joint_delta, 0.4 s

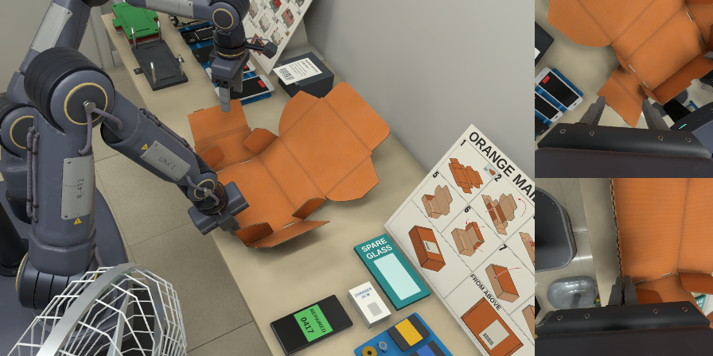R joints -57 37 -47 129 7 11 -81, 405 -121 36, 34 0 -94, 94 2 34, 3. L joints 15 44 55 79 -50 89 -2, 512 125 178, -1 -2 -100, -71 -70 2, 66. Torso joints 450. Base. Camera 149 -734 977, 31 57 -76, 90 -44 3

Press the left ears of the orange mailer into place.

R557513531414512652470498 L458602511422416517224500 T501 B500500500
